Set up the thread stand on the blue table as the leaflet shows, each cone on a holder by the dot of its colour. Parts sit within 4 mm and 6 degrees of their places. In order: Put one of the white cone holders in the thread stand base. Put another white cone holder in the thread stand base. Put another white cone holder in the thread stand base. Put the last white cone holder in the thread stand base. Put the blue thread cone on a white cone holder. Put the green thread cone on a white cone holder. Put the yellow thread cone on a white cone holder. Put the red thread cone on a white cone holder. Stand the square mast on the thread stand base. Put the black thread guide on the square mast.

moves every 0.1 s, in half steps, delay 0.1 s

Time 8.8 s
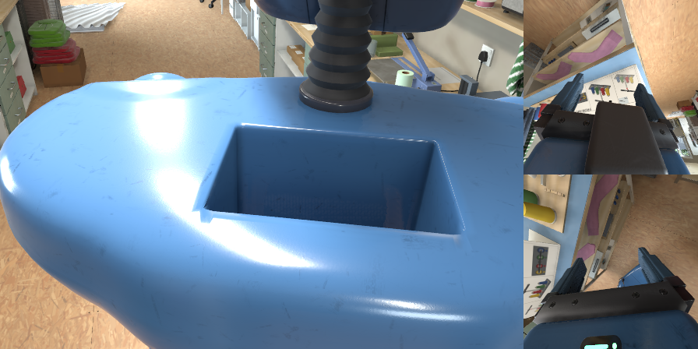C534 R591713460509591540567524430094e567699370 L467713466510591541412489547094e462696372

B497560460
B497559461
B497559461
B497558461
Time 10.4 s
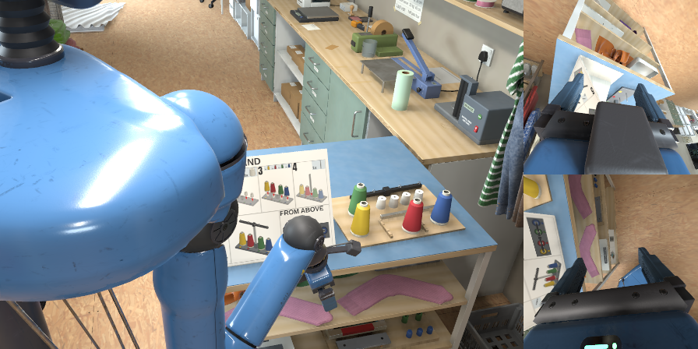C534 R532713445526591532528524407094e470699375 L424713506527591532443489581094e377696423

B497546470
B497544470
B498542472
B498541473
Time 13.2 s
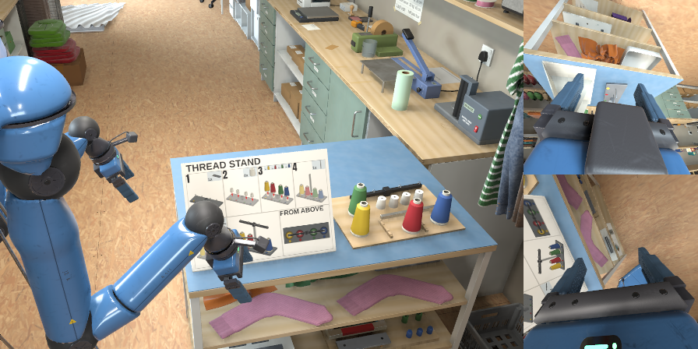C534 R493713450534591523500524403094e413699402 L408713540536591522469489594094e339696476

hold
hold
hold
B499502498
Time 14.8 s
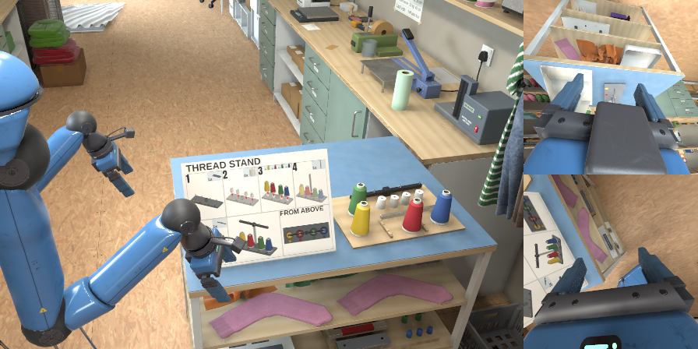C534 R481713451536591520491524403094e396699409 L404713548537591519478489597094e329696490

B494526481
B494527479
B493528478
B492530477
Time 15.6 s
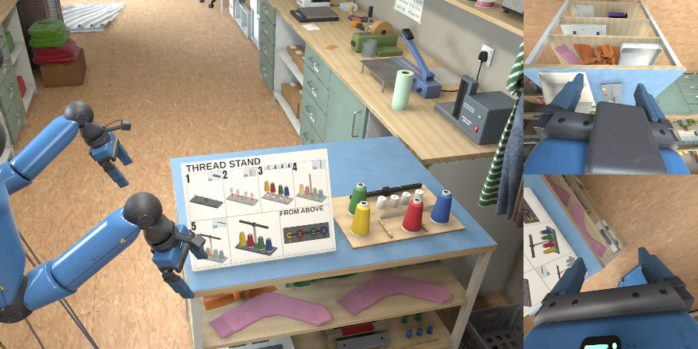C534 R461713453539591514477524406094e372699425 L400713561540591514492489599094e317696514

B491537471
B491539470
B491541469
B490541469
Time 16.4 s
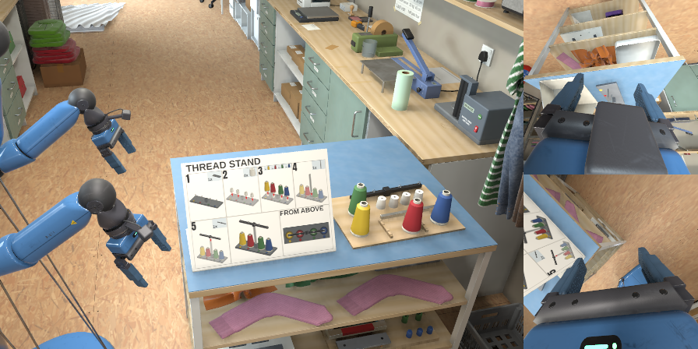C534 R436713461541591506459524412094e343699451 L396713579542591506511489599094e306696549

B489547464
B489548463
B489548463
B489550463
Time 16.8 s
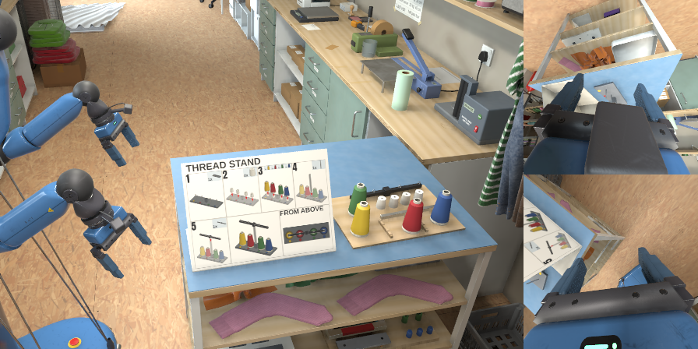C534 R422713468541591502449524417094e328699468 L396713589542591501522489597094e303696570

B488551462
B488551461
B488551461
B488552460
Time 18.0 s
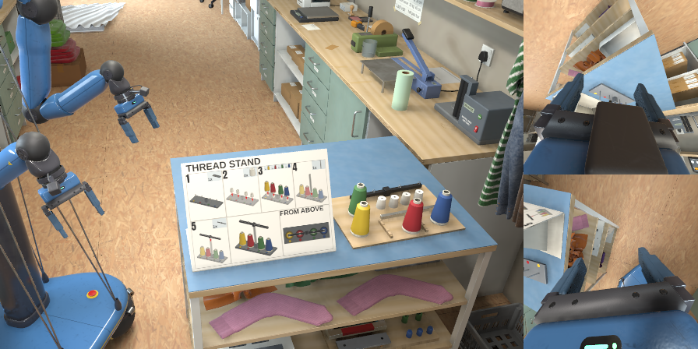C534 R383713501539591487423524442094e296699536 L404713623539591485556489582094e310696639

B488555459
B488555459
B487554459
B487554458
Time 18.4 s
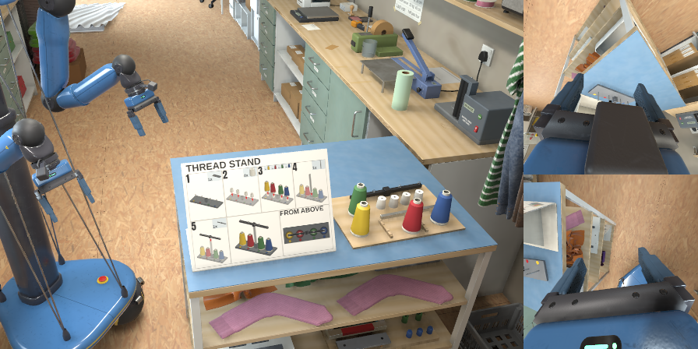C534 R373713516537591482416524452094e291699561 L409713635537591480567489574094e318696662

B488553459
B488553459
B488553460
B488553460
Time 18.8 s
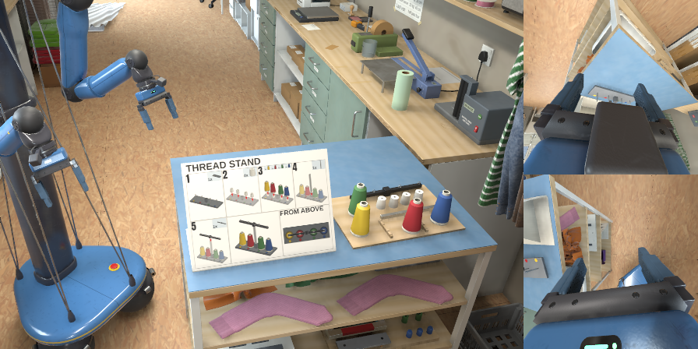C534 R365713531534591477410524463094e290699587 L416713644534591476575489565094e330696683

B488553460
B488552461
B489551461
B489550462
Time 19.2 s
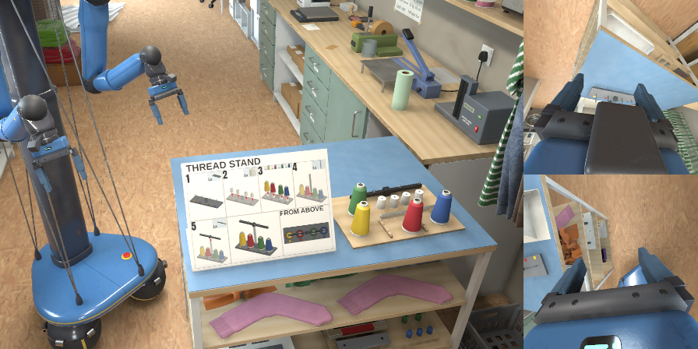C534 R360713547531591473406524475094e291699611 L424713653531591472583489555094e343696703

B488549463
B488548463
B489548463
B489547464
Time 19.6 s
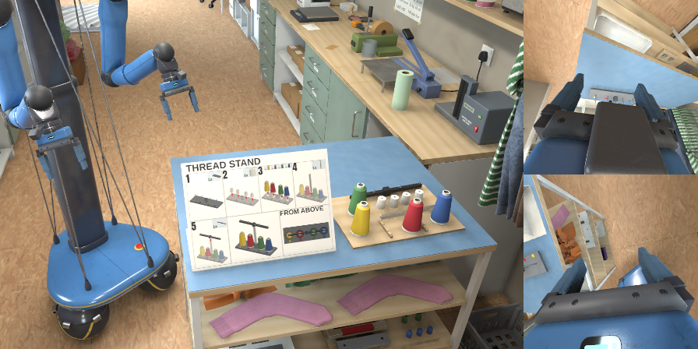C534 R356713563528591470404524486094e296699634 L432713660528591468589489545094e357696719

B489546465
B490545466
B490544466
B490542467
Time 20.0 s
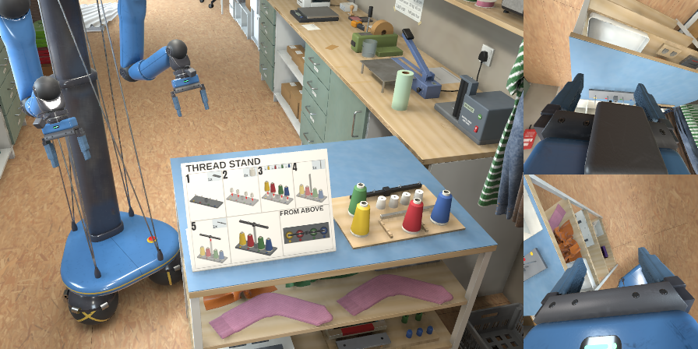C534 R354713577524591467403524496094e302699655 L440713666524591465593489535094e372696732

B490541468
B490541470
B491539471
B491538471
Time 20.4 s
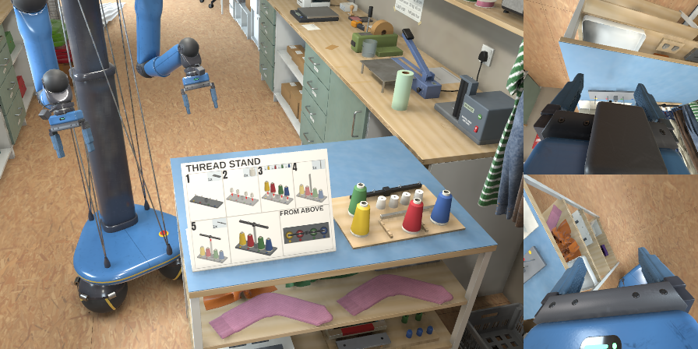C534 R354713590521591465403524505094e309699672 L448713670521591463596489526094e387696743

B491536472
B491535473
B492533475
B493532476
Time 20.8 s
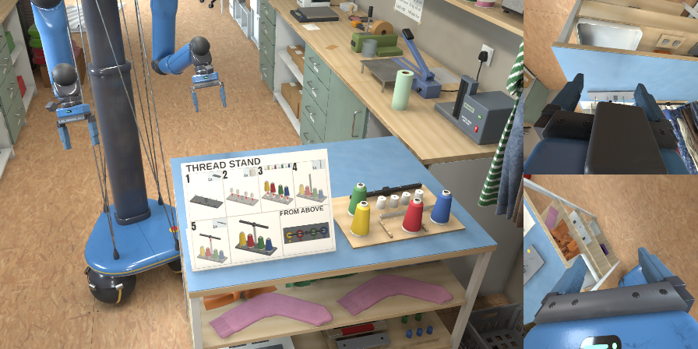C534 R355713602518591463404524513094e317699687 L455713674517591462598489518094e400696751

B493530477
B493529478
B493527479
B494526480
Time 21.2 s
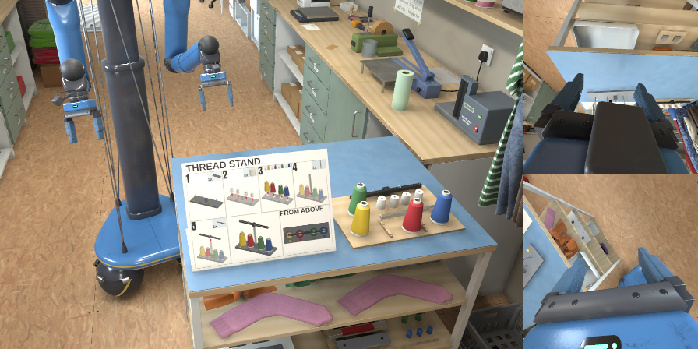C534 R356713611515591462405524520094e325699699 L462713676515591461599489511094e412696757

B494524482
B494522483
B495520484
B495519486
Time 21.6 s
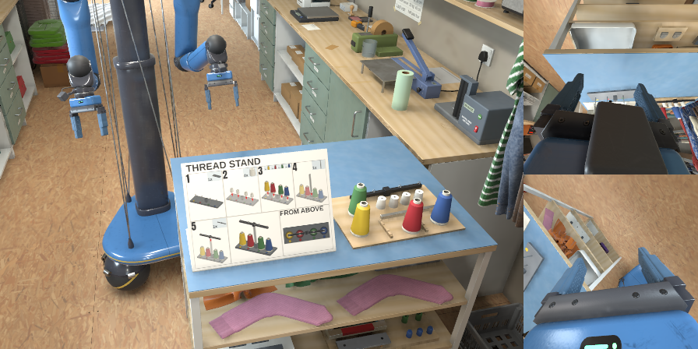C534 R358713618513591461406524525094e331699708 L466713677513591460599489506094e421696761

B495517487
B496515488
B497513490
B497512491
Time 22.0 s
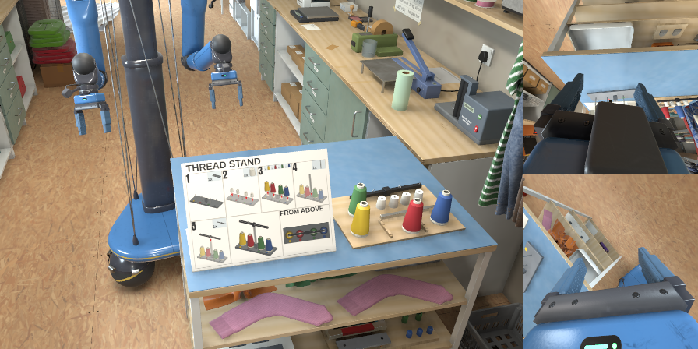C534 R359713623512591461407524529094e335699713 L470713678511591459599489502094e428696763

B497510492
B498508494
B499506496
B499504497
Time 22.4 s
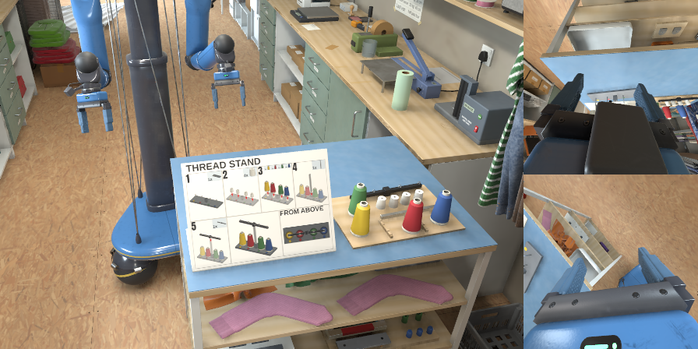C534 R360713626511591460408524530094e338699717 L472713678510591459599489500094e431696764

hold
hold
hold
hold
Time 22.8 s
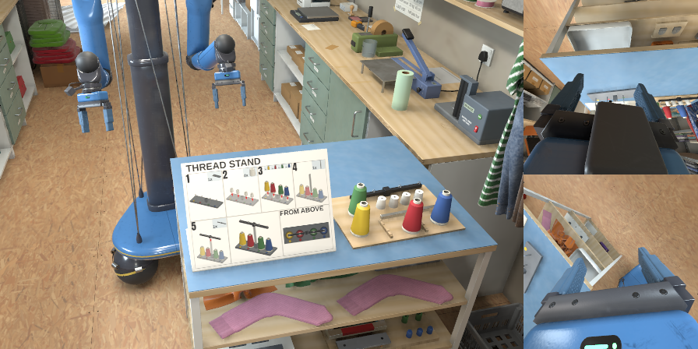C534 R360713626511591460408524531094e338699717 L472713678510591459599489500094e432696764

B499503498
B498506494
B496510491
B495513488
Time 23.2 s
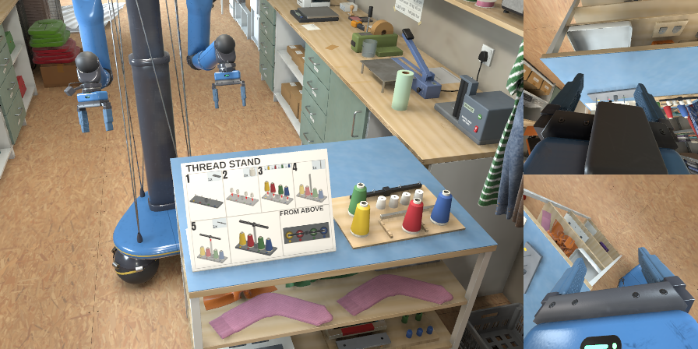C534 R359713627510591460409524532094e340699719 L472713678510591459599489498094e434696765

B494516484
B493519481
B491523478
B491526476
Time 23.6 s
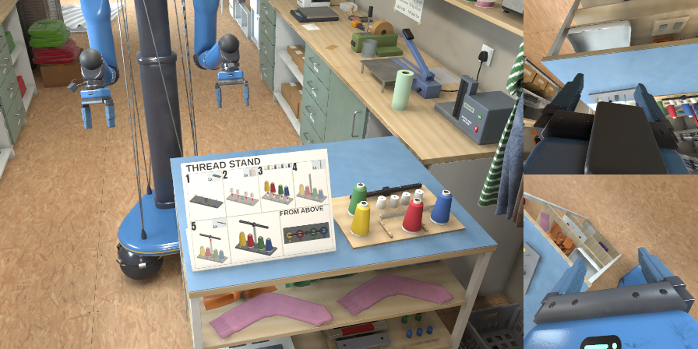C534 R360713635508591460411524537094e345699728 L475713679507591459599489493094e442696768

B490528473
B489531470
B488534467
B487537465
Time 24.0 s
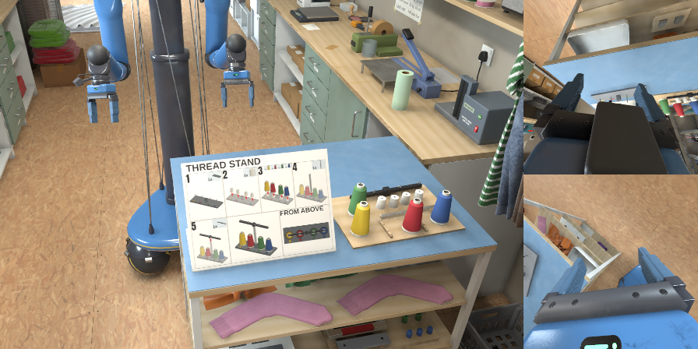C534 R361713646504591459414524545094e355699740 L480713680503591458598489483094e455696771

B486539463
B486541461
B485543459
B485545457
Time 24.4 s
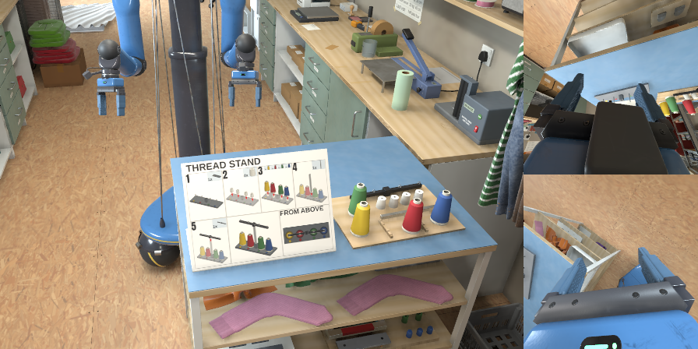C534 R365713661499591459420524555094e370699755 L487713680498591458595489472094e473696774

B484546456
B484547455
B484548454
B484549453
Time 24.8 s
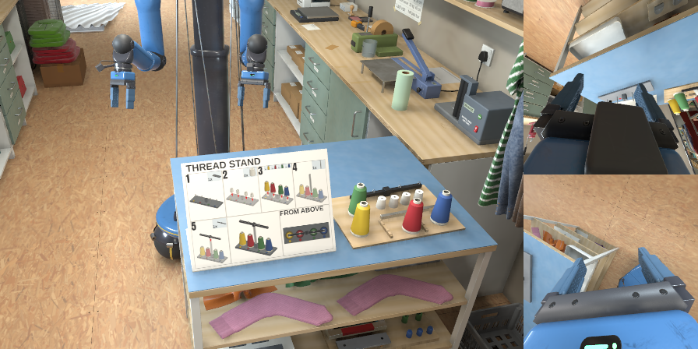C534 R371713678494591459429525566094e390699769 L495713679492591459590489459094e494696774

B483549453
B483549452
B483550452
B483550453
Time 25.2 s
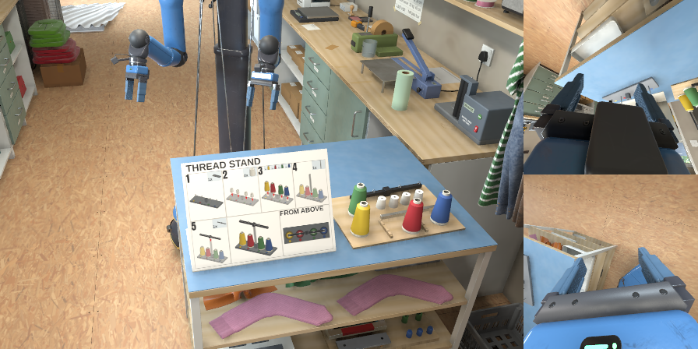C534 R380713694488591461440524576094e412699782 L502713677486591460583489446094e516696771

B483549453
B484548454
B484548455
B484546456
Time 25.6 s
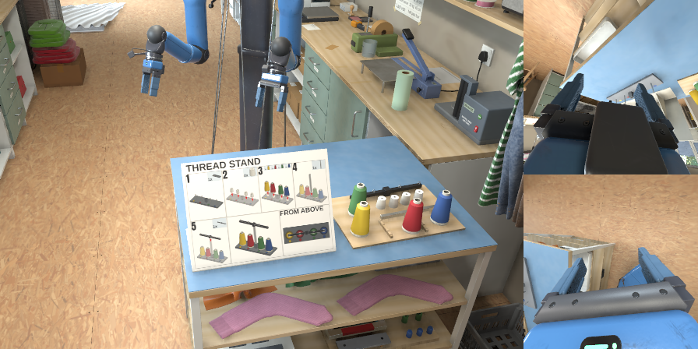C534 R391713708482591463451524584094e435699791 L510713674481591463575489434094e537696765

B484544457
B485543458
B486542460
B486539463
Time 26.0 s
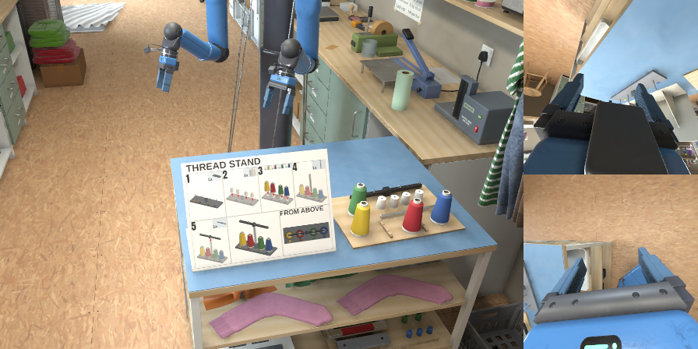C534 R402713720477591466462525589094e457699796 L516713670476591465565489425094e554696757

B487536465
B488534467
B489532469
B490529472
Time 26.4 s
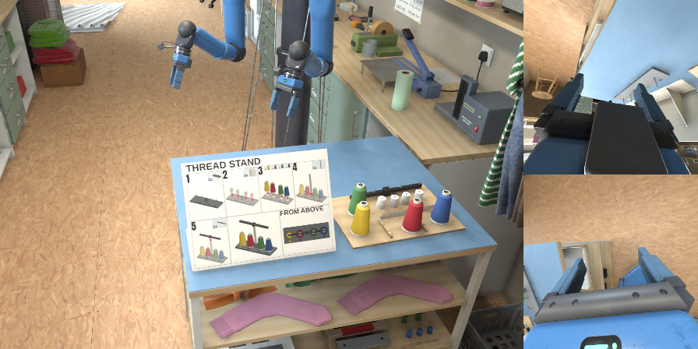C534 R413713728474591468472524593094e475699798 L520713667473591468557489419094e567696749

B491526475
B491523478
B492520481
B494517484
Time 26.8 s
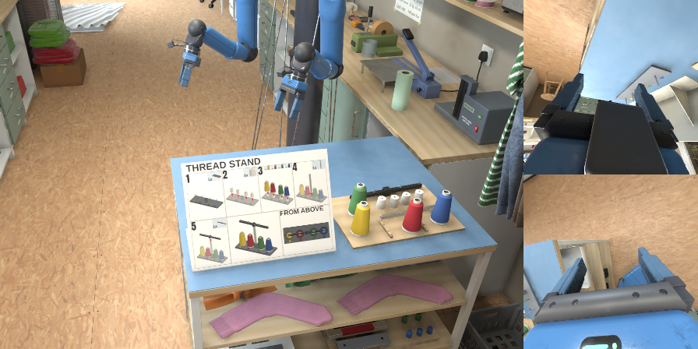C534 R420713733472591470478524595094e487699798 L523713664470591470551489415094e576696743

B495513487
B496510490
B498506494
B499503497
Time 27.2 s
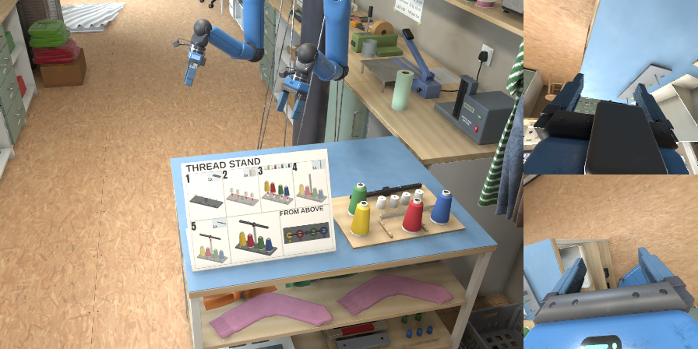C534 R424713735471591471481524595094e492699798 L524713663469591471549489413094e580696740

hold
hold
hold
hold
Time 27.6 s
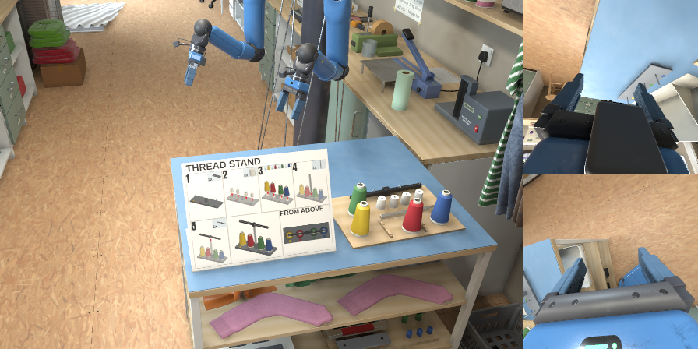C534 R423713735471591471482524595094e493699798 L524713663470591471549489413094e580696740

hold
R500502500 L500502500
R500512500e500512500 L500512500e500512500
R500526500e500528500 L500526500e500528500
R500540500e501538501 L500540500e501538501
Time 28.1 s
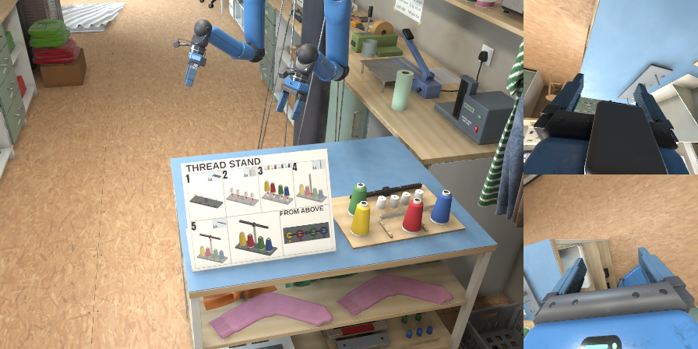C534 R424715735471591471482524595094e493702798 L524715663469591471549489413094e580699740

R500550500e504540504 L500550500e503538506
R500548500e503540503 L500548500e501540504
R500540500e500540500 L500540500e500540500
R500536500e500540500 L500536500e499540499
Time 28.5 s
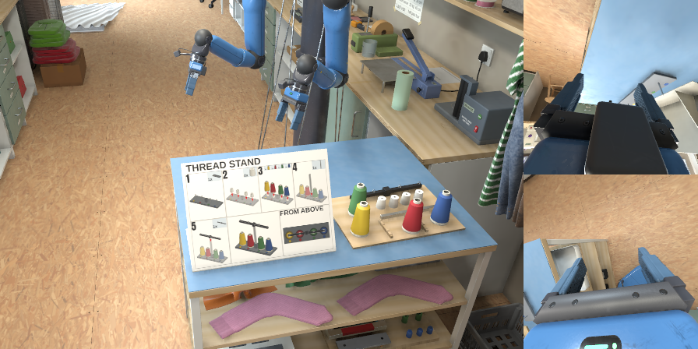C534 R424725735471591471482524595094e493711799 L524725663470591471549489413094e580708741

R500538500e500540500 L500536500e500540500
R500530500e497540497 L500530500e497540497
R500516500e494530494 L500516500e496532493
hold
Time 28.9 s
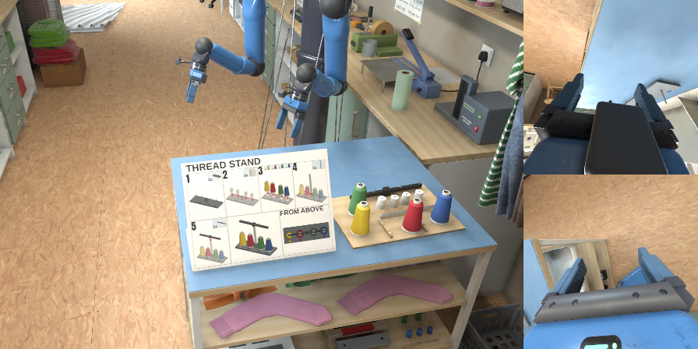C534 R424733735471591471482524595094e493719798 L524733663469591471549489413094e580716740

hold
hold
hold
L505488482497500497460
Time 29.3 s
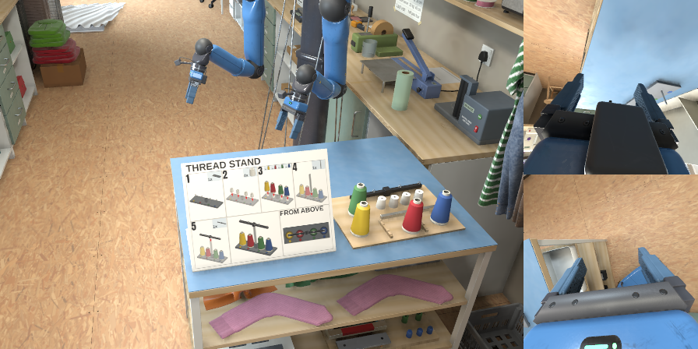C534 R423733735471591471482524595094e493719798 L524733663469591471549489413094e580716740

L508478459496502493460
L517478434495502489460
L528482414492502486500
L540484406490504481462
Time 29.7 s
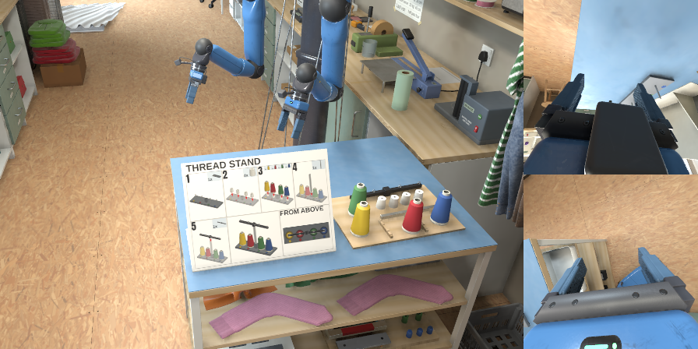C534 R423733735471591471482524595094e493719798 L527729652475591468547483413077e571719728

L550488407490506479500
L558490410492508477500
L561492413493510476500
L565496418496512473500
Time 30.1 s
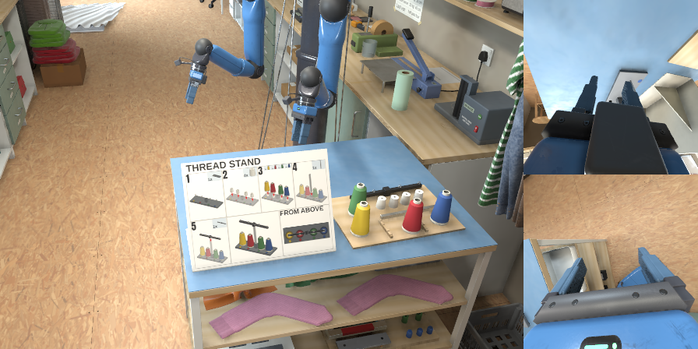C534 R423733735471591471482524595094e493719798 L538726631487592463538470412046e566718712

L571496421499512473500
L576496423499512473500
L578498428502514473500
L580500433505516473500
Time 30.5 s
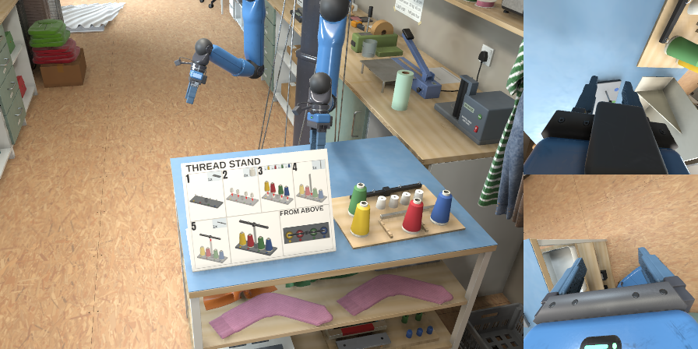C534 R423733735471591471482524595094e493719798 L554725613502593463523464410046e564716698

L586500436505516473500
L587500441508516473500
L589500445509516475500
L593502449510516476500
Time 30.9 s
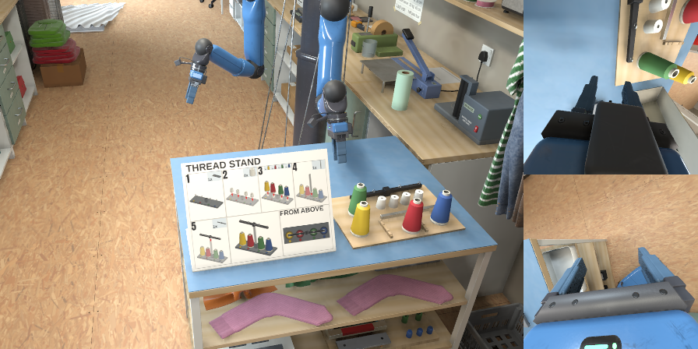C534 R424733735471591471482524595094e493719798 L573725599516593467504466406046e567711685

L596504452512514478500
L597504459513514479500
L598504463514512480500
L600506468516510482500
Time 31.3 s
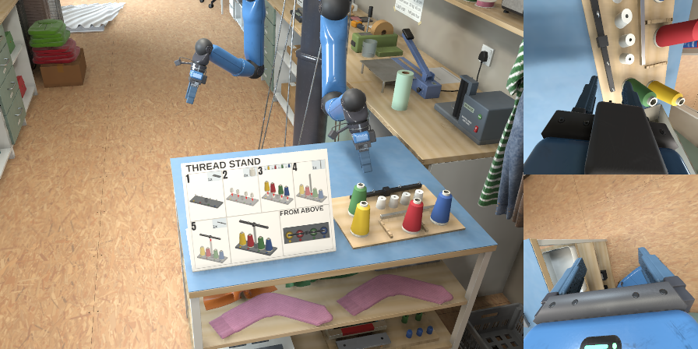C534 R424733735471591471482524595094e493719798 L594726589528593474489476403046e573706675

L599508473516510485500
L601512480516508488500
L602514488514508489500
L599518496513506490500
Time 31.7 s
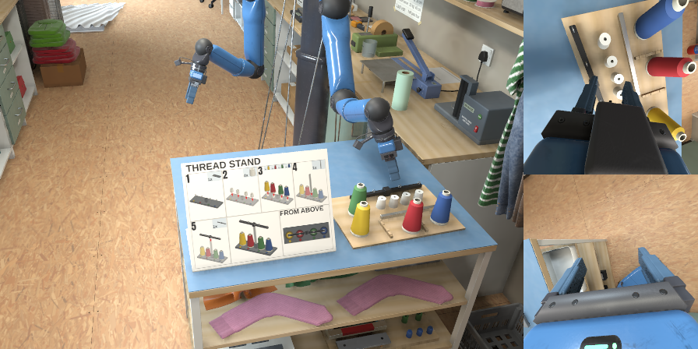C534 R423733735471591471482524595094e493719798 L616728583536592484481490402046e581699666

L590522501511504492500
L566524505509502494500
L539524506504502496500
L518516505
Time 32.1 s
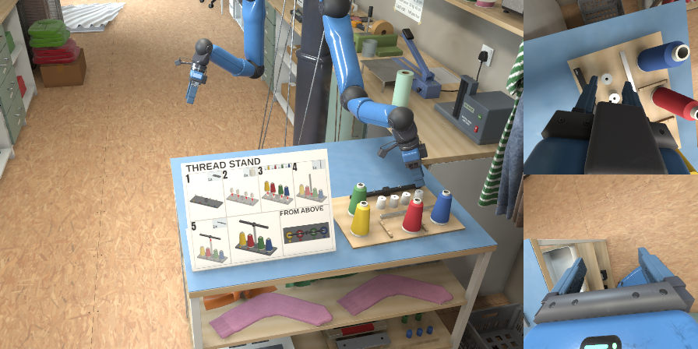C534 R424733735471591471482524595094e493719798 L634733583540591490478499402046e587696664

L506508503501500499500
hold
hold
L500514500
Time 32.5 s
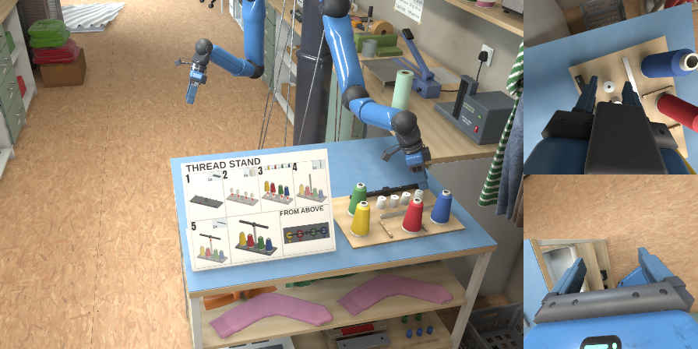C534 R423733735471591471482524595094e493719798 L635735584541591491478500403046e587696664

L501530501
L500542503
L499546501
L500542500
